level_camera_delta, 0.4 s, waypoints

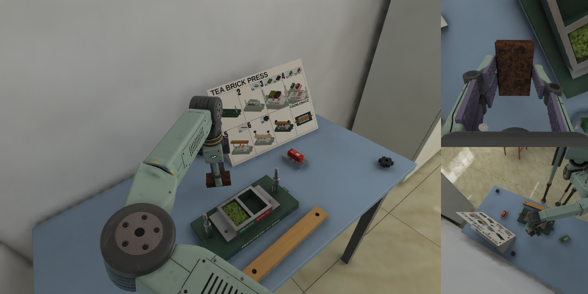R -76 563 515, 0 100 1, 5 1 -100, 46. Base. Camera 665, -8 65 75, 99 12 0

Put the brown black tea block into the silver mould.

R549474461499557500496 B500500500
